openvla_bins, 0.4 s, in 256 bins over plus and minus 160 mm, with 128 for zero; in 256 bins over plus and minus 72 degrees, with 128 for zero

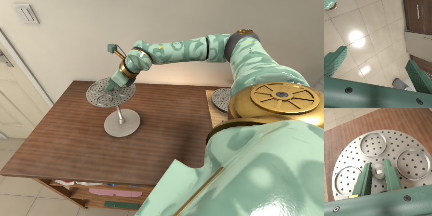R -208 -87 602, -70 36 61, 23 -69 68, 23. L -373 242 157, -13 95 27, -56 15 -82, 110. Base. Head -53 46. Camera 609, 0 -70 -72

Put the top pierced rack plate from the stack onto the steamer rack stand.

131 140 142 128 128 128 0 128 128 128 128 128 128 255 128 128 128 128 128
